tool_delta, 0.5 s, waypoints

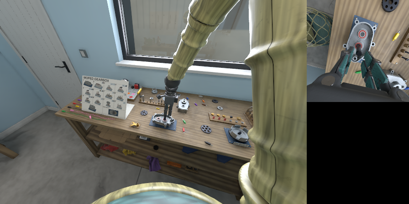R 101 489 517, -2 100 -1, 24 1 97, 31. Base. Camera 618, 0 62 79, 100 0 0

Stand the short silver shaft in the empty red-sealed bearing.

R529524466500500500500 B500500500
